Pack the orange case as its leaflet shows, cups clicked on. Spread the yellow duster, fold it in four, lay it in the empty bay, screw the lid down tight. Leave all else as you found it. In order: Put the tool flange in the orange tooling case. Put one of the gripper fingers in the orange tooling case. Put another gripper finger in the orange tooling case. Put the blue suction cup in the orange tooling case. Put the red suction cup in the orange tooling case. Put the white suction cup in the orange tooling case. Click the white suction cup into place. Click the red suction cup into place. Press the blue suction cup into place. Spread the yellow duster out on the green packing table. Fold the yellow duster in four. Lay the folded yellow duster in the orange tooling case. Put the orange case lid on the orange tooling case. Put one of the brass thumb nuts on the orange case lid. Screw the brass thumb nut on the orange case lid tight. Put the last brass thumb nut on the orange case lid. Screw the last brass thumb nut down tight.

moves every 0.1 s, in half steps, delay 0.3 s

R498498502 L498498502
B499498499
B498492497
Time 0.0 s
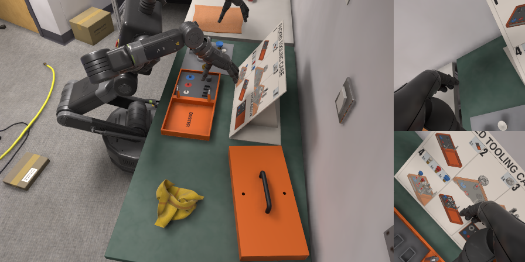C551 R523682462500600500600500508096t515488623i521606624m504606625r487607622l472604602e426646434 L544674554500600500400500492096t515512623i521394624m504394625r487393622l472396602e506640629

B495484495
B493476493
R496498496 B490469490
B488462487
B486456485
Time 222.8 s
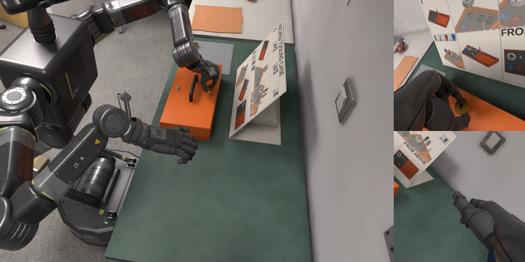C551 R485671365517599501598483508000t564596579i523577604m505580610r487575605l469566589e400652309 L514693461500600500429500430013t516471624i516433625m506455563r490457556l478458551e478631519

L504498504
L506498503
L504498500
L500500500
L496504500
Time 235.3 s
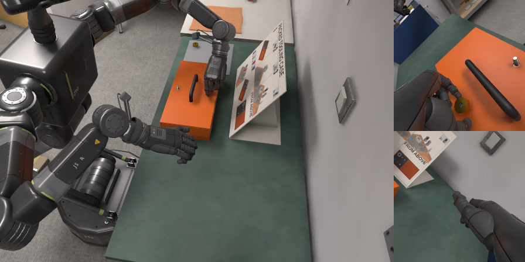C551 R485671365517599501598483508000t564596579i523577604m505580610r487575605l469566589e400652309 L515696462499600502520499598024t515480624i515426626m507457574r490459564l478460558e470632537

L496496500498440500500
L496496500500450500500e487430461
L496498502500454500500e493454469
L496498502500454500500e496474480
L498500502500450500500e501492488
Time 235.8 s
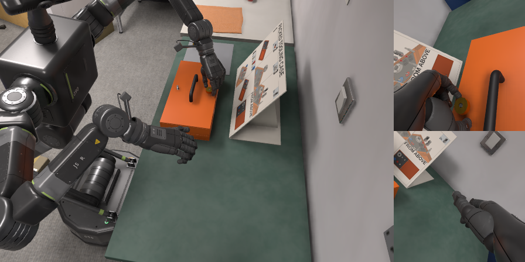C551 R485671365517599501598483508000t564596579i523577604m505580610r487575605l469566589e400652309 L515696462500600500445500584024t515480624i515426626m507457574r490460566l479461560e461610537

L498498500500442500500e508512499
L500496498500438500500e516528505
L500496500498434498500e522540502
L500498500500420498500e533550491
L498498500500400500500e544546462
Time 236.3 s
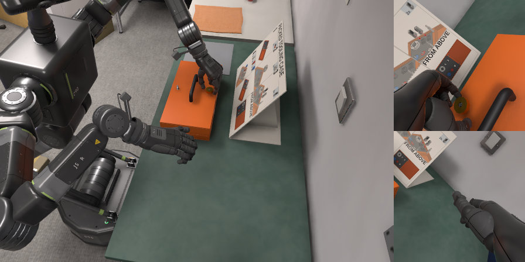C551 R485671365517599501598483508000t564596579i523577604m505580610r487575605l469566589e400652309 L514696462499600500415499553024t515480624i515426626m507457574r490460566l479461560e462609536

L498498498500384500500
L498498498500378500500i500503500
L496498496502406500500t500494501i500508500
L496498498502446500500t500489501i500512500
L498498502500478500500t501496500i501505499l500500499e504492472
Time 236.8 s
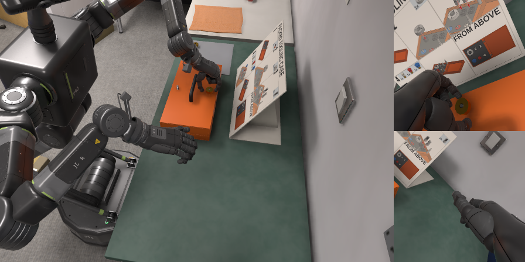C551 R485671365517599501598483508000t564596579i523577604m505580610r487575605l469566589e400652309 L515696462500600499403500475024t515480624i515426626m507457574r490460566l479461560e472617524

Lt501494498i502509497m500500498r500499498l500500498
Lt501490496i502514495m500500497r500500497l500500497
Lt501488496i502514496m500500497r500500497l501500497
Lt500487497i502515496m500500497r500500497
L498498502500514500500m500500497r500500497l501499497
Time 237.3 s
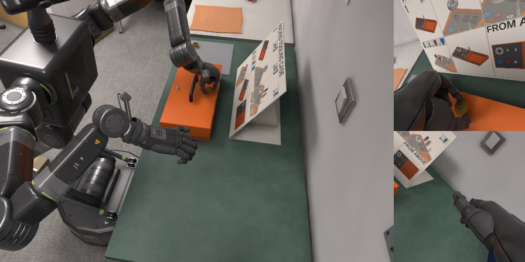C551 R485671365517599501598483508000t564596579i523577604m505580610r487575605l469566589e400652309 L515696461500600500418500443013t516473624i516432625m507457573r490460565l479461559e474616517

L498498502500556500500m500500497r500500497
L498498504500596500500m500500497r500500497l500500498
L498498504500618500500m500500497r500500497l500500498e460512609
L497498506500618500500
L498498504500606500500m500500497r499499498l500499498
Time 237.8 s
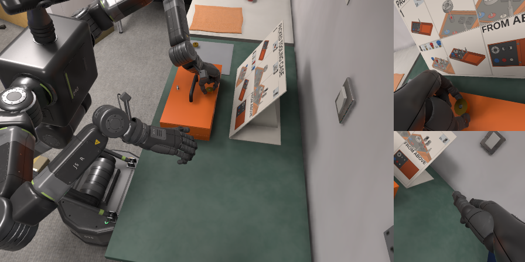C551 R485671365517599502598483508000t564596579i523577604m505580610r487575605l469566589e400652309 L515696461500600500407500464012t515472624i515433625m507457568r491460560l479460554e471617526

L498500504498594500500e469516561
L498500504498584500500
L498498504498576500500i502516496m500499499r500499499l500499499
L500500504500570500500e498542524
L500500504500568500500e506568527
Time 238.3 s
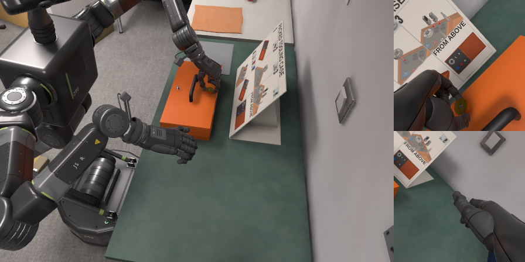C551 R485671365517599501598483508000t564596579i523577604m505580610r487575605l469566589e400652309 L515696461500600501411499545012t515471624i515433625m507457564r490459557l479460552e464621541

L500500504500570502500t501489497m500499499r500498499l500499500e510588519
L500500504498576502500e516588505
L500500504498582502500e523580486
L500500504500592502500
L500500504500606502500
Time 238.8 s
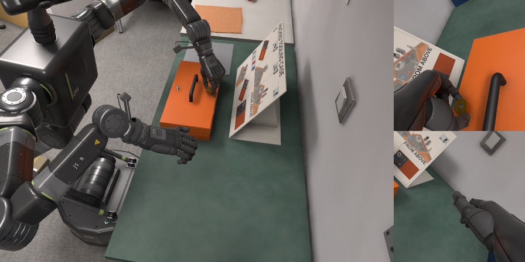C551 R485671365517599501598483508000t564596579i523577604m505580610r487575605l469566589e400652309 L515696462500600501459499591013t516472624i515433625m507455563r490457556l478458551e464636548

L502500502500614502500
L502500502500620502500e553516396
L500500502500622502500
L500500502500622500500
L500500502502622500500e533494378
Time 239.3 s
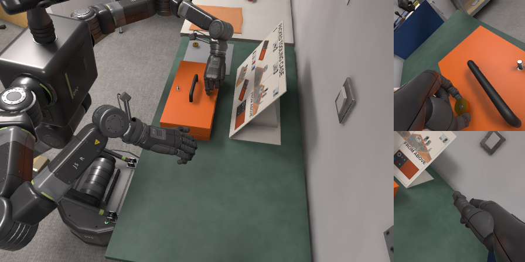C551 R485671365517599501598483508000t564596579i523577604m505580610r487575605l469566589e400652309 L515696462500600500534499594013t516471624i515433625m507455562r490457556l478458551e472646537

L500500500502624500500e524478382
L500498500502622500500e513460395
L498498500502620500500e504444412
L498498502502594500500e500446436
L500498502502550500500
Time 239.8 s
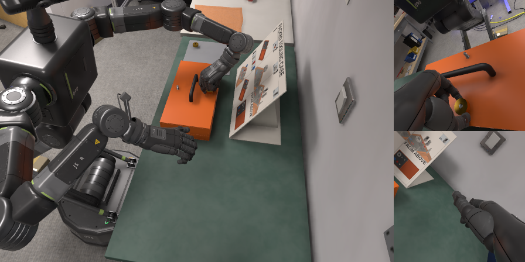C551 R485671365517599501598483508000t564596579i523577604m505580610r487575605l469566589e400652309 L515697461501600499600500508013t516471624i515433625m507455562r490457556l478458551e482643505

L500498502502516500500
hold
hold
L500498502500502500500t499491498i502512497
L500498502500506500500t500497499i501504499
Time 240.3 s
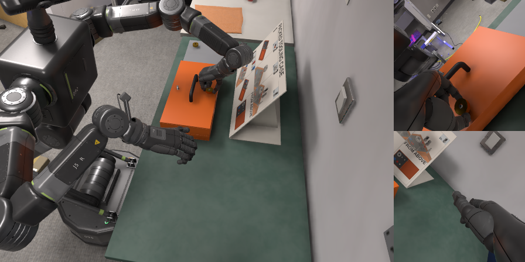C551 R485671365517599501598483508000t564596579i523577604m505580610r487575605l469566589e400652309 L515696461500600500590500457013t516471624i515433625m507455562r490457556l478458551e482636498

L500498502500508500500t500501500i500499500
L498498502500500500500t501501500i500499500
L498498502500458500500t500502500i500499500
L500500504500412500500t500503500i500499500e501512534
L499500506500384500500t500506500i500495500m500501502r500501501l500501501
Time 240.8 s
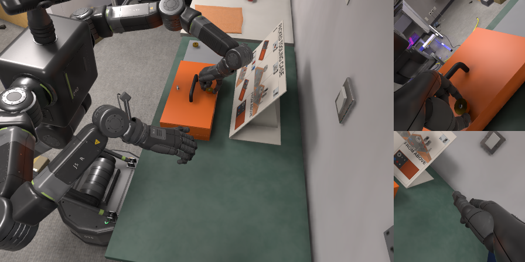C551 R485671365517599501598483508000t564596579i523577604m505580610r487575605l469566589e400652309 L515696461500600500589500454014t515472624i515431626m507455562r490457556l478458551e482636497

L499498506500378500500i500496500m500501506r500501502l500500503e493500584
L498498504500378500500t499504501r500502506l500501504
L498496504498378500500i500498500m500500506r500501504l501503504e472490616
L496498504498378500500i500499500m499500506r500501506l501502505
L496498504498378500500t500501500r500501505e452474614
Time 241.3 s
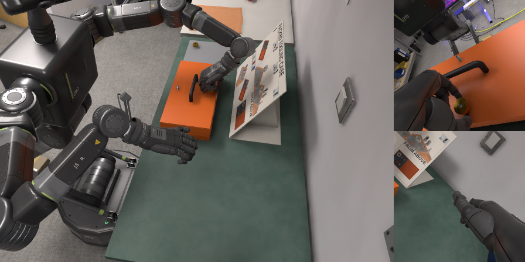C551 R485671365517599501598483508000t564596579i523577604m505580610r487575605l469566589e400652309 L516697461500600501595500531022t516478624i515426626m507456566r490458557l478458553e480637513

L496498504498378500500i500501500m500500503
L496498502498380498500l500500502
Re502502500 L496498502498390498500m500500501r500500501e451448558
L496498500498400498500
L496498500498414500500e470414495
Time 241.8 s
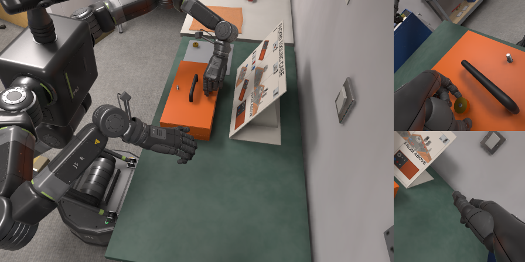C551 R485671365517599501598483508000t564596579i523577604m505580610r487575605l469566589e400652309 L515697462499600501531499595024t515480625i515425626m506456573r490460565l479461558e472633535

L496498498498432500500
L496496500500446500500
L498496502500454500500e489438463
L496498502500454500500e492462477
L496500502500454500500e499486486
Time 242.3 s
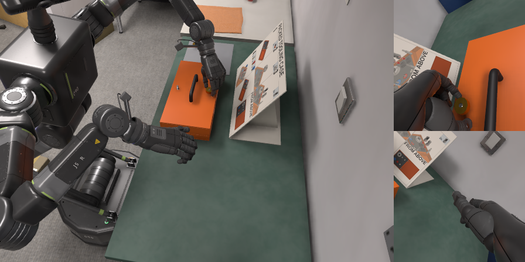C551 R485671365517599501598483508000t564596579i523577604m505580610r487575605l469566589e400652309 L515697462500600500449500586024t515480625i515426626m506456574r490460566l478461560e462612538

L498500500500448500500e503496492
L500498500500442500500e510518501
L500498500500436498500e518534506
L500498500500430498500e526546500
L500498500500410500500e540554481
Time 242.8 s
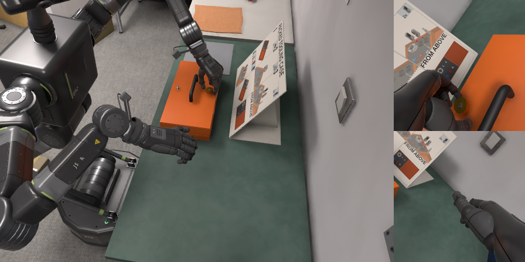C551 R485671365517599501598483508000t564596579i523577604m505580610r487575605l469566589e400652309 L514697462499600500422499562024t515480625i515426626m506456574r490460566l478461560e461607535

L498498500500390500500
L498496498500380500500
L498498496502388500500t500496500i500504500
L496498498502422500500t500490500i500510500
L496498500502460500500t500497499i500503499
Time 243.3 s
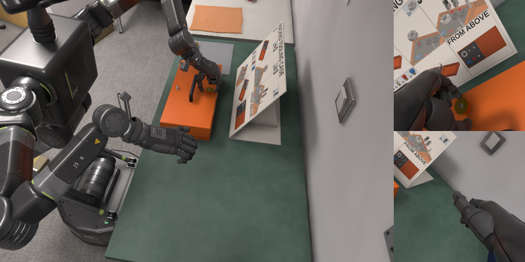C551 R485671366517599501598483508000t564596579i523577604m505580610r487575605l469566589e400652309 L515696462500600499401500487024t515480625i515426626m506456574r490460566l478461560e471617527

Lt501492498i501508498m500500499r500500499l501500499
Lt501489497i502512497m500500497r500500497l501500497
Lt501486496i502515496
Lt501488497m500500497r500500497l501500497
Lt501488497i502515496m500500497r500500497l501500498
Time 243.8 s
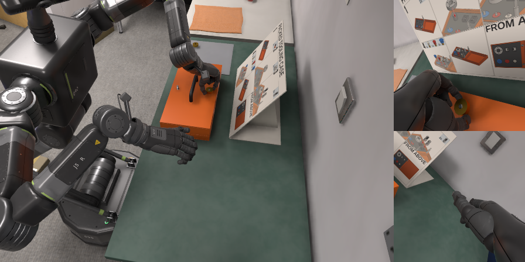C551 R485671365517599501598483508000t564596579i523577604m505580610r487575605l469566589e400652309 L514696461500600500417500443013t515472623i515432625m506456573r490460565l479461559e474617517

L498498502498528500500m500500497r500500497l500500498
L498500504498574500500m500500497r500500497l500500498e478500564
L498500504500608500500m500500497r500500497l500500498
L498500504500620500500
L498500504500612500500m500500497r500499498l500499498e460520595
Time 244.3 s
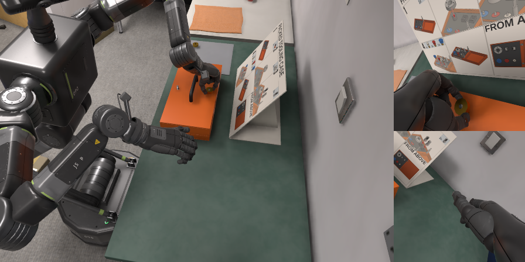C551 R485671365517599502598483508000t564596579i523577604m505580610r487575605l469566589e400652309 L514696461500600500411500454011t515471623i516433625m506456568r491460561l479461555e472617523

L498500504498600500500
L498500504498590502500
L498500504498580502500m500499498r499499499l500499499
L500500504498572500500
L500500502500568500500e500546522
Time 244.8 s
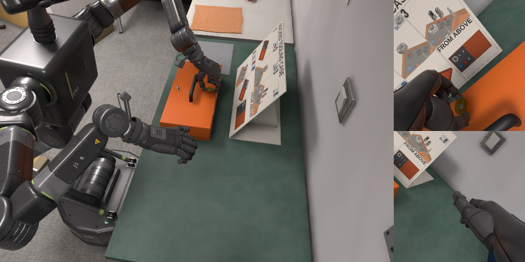C551 R485671365517599501598483508000t564596579i523577604m505580610r487575605l469566589e400652309 L515696462500600501410500544011t516470623i516433625m506456564r491459558l479460552e464621542

Re502504500 L500500502500568500500r500499499l500499499e506572521
L500500502500574500500e513588513
L500500504498578500500e516588501
L500500504498584502500
L500500504500596502500
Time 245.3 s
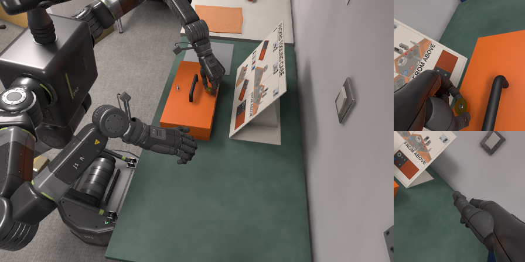C551 R485671365517599501598483508000t564596579i523577604m505580610r487575605l469566589e400652309 L515696462500600501452499588012t516471624i516433625m506455562r490458556l478458551e464634548

L500500502500610500500
L500500502500618500500
L500500502500622500500
L500500500502624500500e549502378
L500500500502624500500
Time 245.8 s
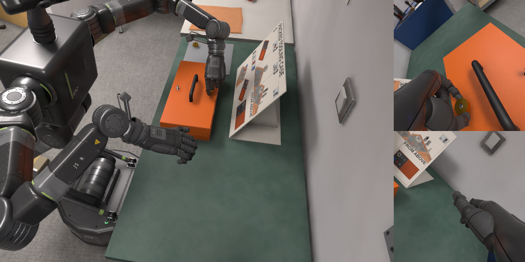C551 R485671365517599501598483508000t564596579i523577604m505580610r487575605l469566589e400652309 L515696462500600500521500598011t516470624i516433625m506455562r490458556l478458551e470645540

L500500500502624498500e531488376
L500500500502622498500e518476389
L498500500502622498500e509450402
L498498500502616498500e501440420
L500498502502576500500
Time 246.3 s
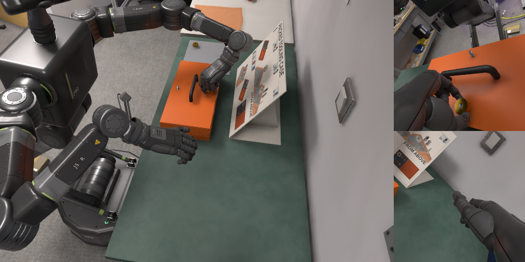C551 R485671365517599501598483508000t564596579i523577604m505580610r487575605l469566589e400652309 L515697461500600499595500530011t516470624i516433625m506455562r490458556l478458551e481647513

L500498502502534500500
Lt498488497r500499500
hold
hold
L500498502500502498500t500494498i500508498
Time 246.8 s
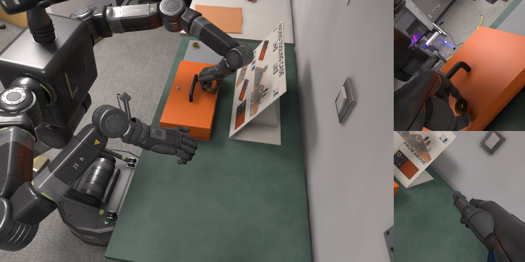C551 R485671365517599501598483508000t564596579i523577604m505580610r487575605l469566589e400652309 L515697461499600499590501457012t517471624i516433625m506455562r490458556l478458551e482638498

L500498502500506498500t501500500i500501500r500501500
L500498502500508498500t501501500i500499500e498490496
L500498502500500500500t501502500i501499500
L500498502500460500500t501502500i501499500
L500500504500414500500t500503500i500498500e499512536
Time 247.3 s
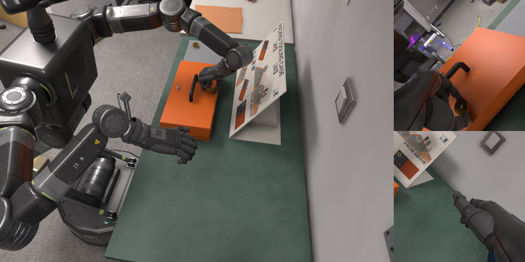C551 R485671365517599501598483508000t564596579i523577604m505580610r487575605l469566589e400652309 L515696461500600500589500455013t516471624i515432625m506455562r490458556l478458551e482637497

L499500506500388500500t500504500i500497500
L499498506498382500500i500497500e493502584
L498498504498382500500
L498498504498380500500e474492614
L496498504498382500500
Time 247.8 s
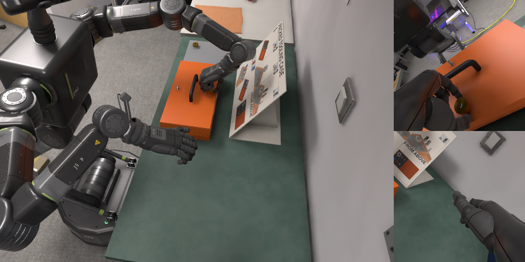C551 R485671365517599501598483508000t564596579i523577604m505580610r487575605l469566589e400652309 L516697461500600501600500509019t516475624i516428626m506455562r490458556l478458551e481638508

L496498504498382500500e456480613
L496498504498382500500i500499499
L496498504498384498500e448462586
L496498502498390498500t500501500i499500500m500500501r500500501l500500501
L496498500498400498500i500501500m500501502r500500502e459432533
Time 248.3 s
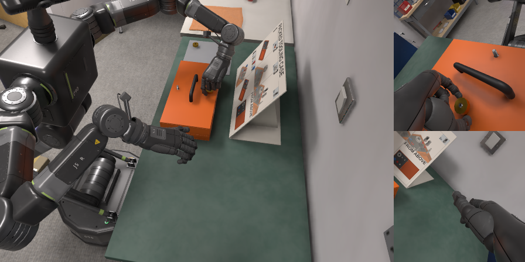C551 R485671365517599501598483508000t564596579i523577604m505580610r487575605l469566589e400652309 L515697462500600501554499584021t516477624i516427626m506455562r490458556l478458551e475636530

L494498499498414500500t499502501i499501501m500501506r500500504l500502504
L496498500500434500500m500500506r500501503l500501503
L496498500500448500500m500500505
L498498500500454498500r500500502l501500502
L496498502500456500500r500500502e491442463
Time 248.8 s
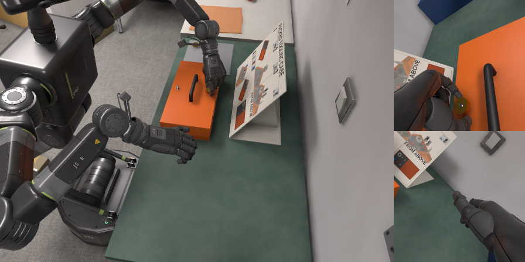C551 R485671365517599501598483508000t564596579i523577604m505580610r487575605l469566589e400652309 L515697462499600500462500593022t516478624i516427625m506456567r490458559l478459553e463619542

L496498502500456500500e494468479
L496500502500452500500m500500501r500500502l500501501e499488490
L498500502500450500500m500500502l500501501e505502494
L500500500500448500500e510518503
L500500500500446500500r500501501l500500501e515532507
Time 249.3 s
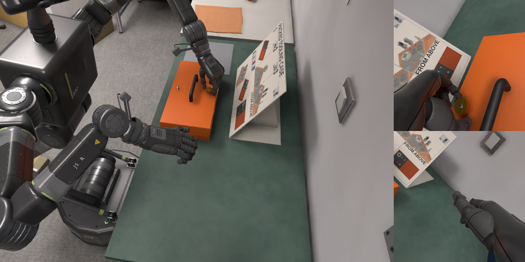C551 R485671365517599501598483508000t564596579i523577604m505580610r487575605l469566589e400652309 L514697462500600500433500574022t515479625i515427626m506456570r490459562l479459556e461608536

L500500500500432500500e526546498
L500498502500406500500e540556481
L498498500500388500500i500499499
L498498500502380500500
L498498498502382500500
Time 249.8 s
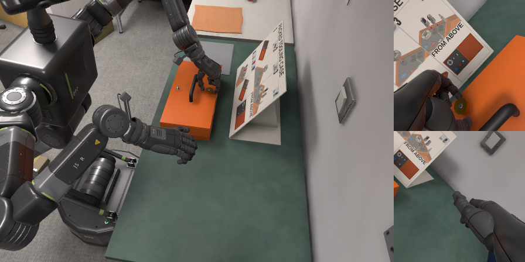C551 R485671365517599501598483508000t564596579i523577604m505580610r487575605l469566589e400652309 L514697462500600500404500528022t515479625i515427626m506456572r490460564l478460557e466615535

L496498498502380500500t500499500m500500502r500500502l501501502e536504393
L496498500502406500500t500494500i500505501
L496498500502450502500i500510501m500500502
L498498502500482502500t500495500i500510501
L498498504500494502500t500495500i500501500
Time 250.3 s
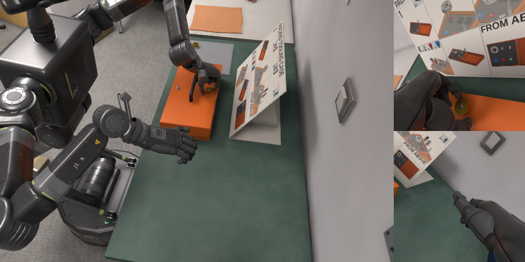C551 R485671365517599501598483508000t564596579i523577604m505580610r487575605l469566589e400652309 L515697461501600499419500442022t515479625i515426625m506456572r490460564l478461558e474617517

L496500502500496500500t500498499i500505498
L496500500500496500500t501486496i502517495m500500498r500500499l500499499
L498500502500522500500t501477492i504527491m500500497r500500497l500500497
L498500502500564502500t502476492i505527490m500500497e486490547
L498500504498596500500t502473490i506530488m500500497r500500497l501500497
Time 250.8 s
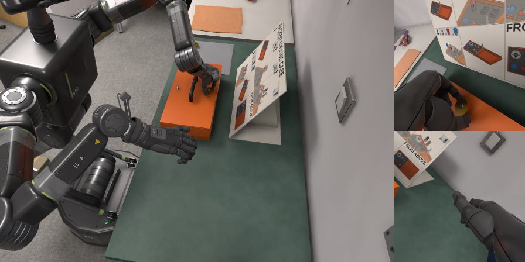C551 R485671365517599501598483508000t564596579i523577604m505580610r487575605l469566589e400652309 L514697461500600500435500424014t516473625i515432626m506456574r491460566l479461559e476618511

L498500504498606500500t503471488i505532486m500500497r500500497
L496502504500608500500t503470488m500500497l501499498e467514598
L496502504500610500500t502471488i506531487m500500497r499500497l500500498
L498502504500606500500t502473489i506530488m500500497l500500498e464538595
L498502504498598502500t501475490i505528489m500500497r500499497l500500498
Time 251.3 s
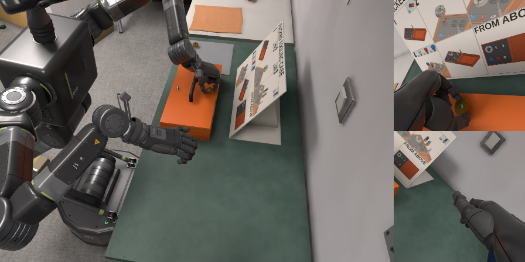C551 R485671365517599502598483508000t564596579i523577604m505580610r487575605l469566589e400652309 L515697461500600500405500467011t516471624i515434625m507456570r491460562l479461555e472617524

L498502504500590502500t501476492i505527490m500500497l500499498
L498502504500582502500t501477492i505526490m500500497r500499498
L498502504498574500500i503526490m500499498r499499499l500499499
L498502502498570500500r499499499l500499499e500548524
Re498494500 L498502502500572500500t503475491i502527489e507574517
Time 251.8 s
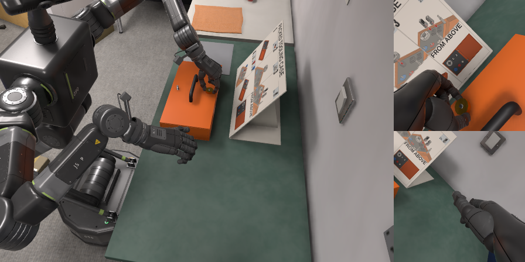C551 R485671365517599501598483508000t564596579i523577604m505580610r487575605l469566589e400652309 L515697462500600501418500557011t515471624i517434626m507456564r490459558l479460552e463625545

L500502504500576502500e513588507
L499502506500574502500t503470488i506531487r500498499e519578492
L500502504500574502500t503468486i507534485
L500502504502572502500t501468486
L500502502502572502500
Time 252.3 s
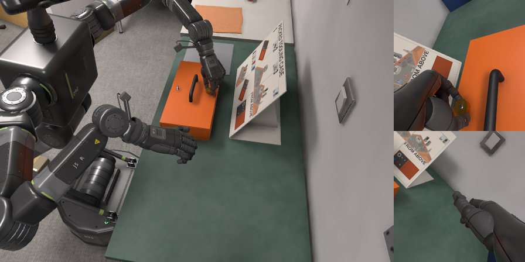C551 R485670365517598501598483508000t564596579i523577604m505580610r487575605l469566589e400651309 L515697461501600500460500592012t516471624i515434625m507455563r490458556l478459551e464636548

L498502502500564502500
L498502504500540500500
Lt498468486i507535484
hold
hold
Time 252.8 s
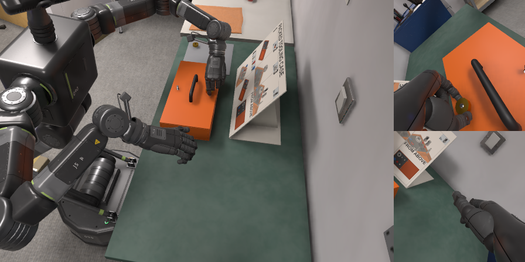C551 R485671365517599501598483508000t564596579i523577604m505580610r487575605l469566589e400652309 L515697461500600499523501597011t520471624i515434625m507455563r490457556l478459551e471647540

L500502504502528502500t497469487
L500502502502554502500e526502450
L500502502502568500500
L500500502504570500500
L500502502504572500500
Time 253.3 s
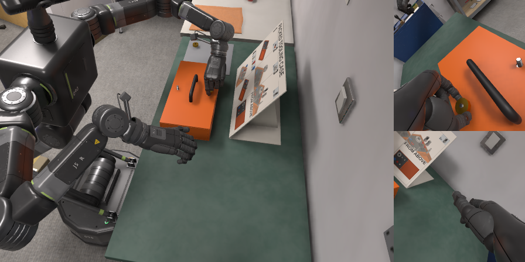C551 R485671365517599501598483508000t564596579i523577604m505580610r487575605l469566589e400652309 L515697461500600499531501595011t519470624i515434625m507455563r490457556l478459551e472647538

L500502502502574500500
L498502504502572500500t493468486e521494426
L495502506504568500500
L493500509504546500500
hold
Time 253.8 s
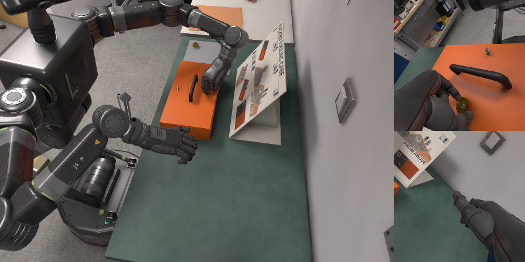C551 R485671365517599501598483508000t564596579i523577604m505580610r487575605l469566589e400652309 L516697460500600498582501557010t518470624i515435625m507455563r490457556l478459551e480648518

Lt507475490i506532484
Lt509488495i505522488
Lt509488495i505522488l500499500
L501496510t509488495i504521489
Lt507500501i501508496m500500502r500502502l500501501
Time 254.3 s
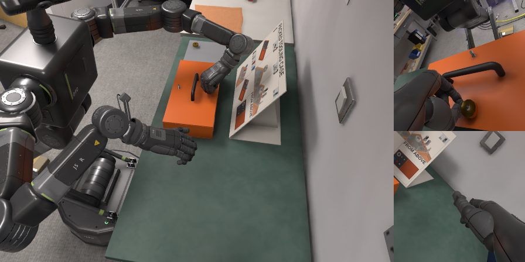C551 R485671365517599501598483508000t564596579i523577604m505580610r487575605l469566589e400652309 L515697460499600499594501534000t509450617i517449622m507455563r490457556l478459551e481647513

L501494510t504520506i499488502m500503506r500501504l501502505
Lt503530507i498477503m500500507r500502509
L501494508t503529506i498478503m500500505l500501504
Lt507525503m500500503r500501505
Lt508514500m499501505l500500502
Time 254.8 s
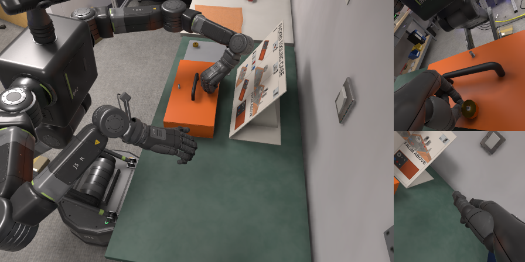C551 R485671365517599501598483508000t564596579i523577604m505580610r487575605l469566589e400651309 L515697460499600500594501533000t509455619i516444623m507457567r490458559l478460554e481647513

L498496502t503503500
L498496502500500498500t500497500r500500501l501500502
hold
Lm500499500
Ll500500501
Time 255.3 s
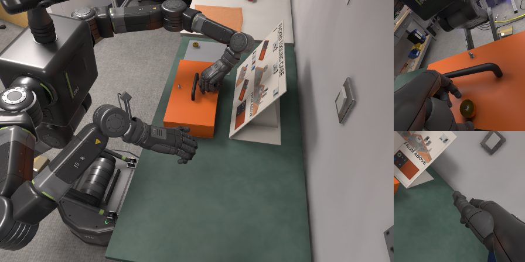C551 R485671365517599501598483508000t564596579i523577604m505580610r487575605l469566589e400652309 L516696461499600500594500534030t516485624i515425626m506457574r490459565l478460558e481647513

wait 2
L503500512t500498500i500502500
L508500523t500495500i500506499r500500499
L508500523t500499500i500502500r500501500
L503498512500492500500t500495499i500506499r500500499
L500498504500454500500t500501500i500499500r500500501
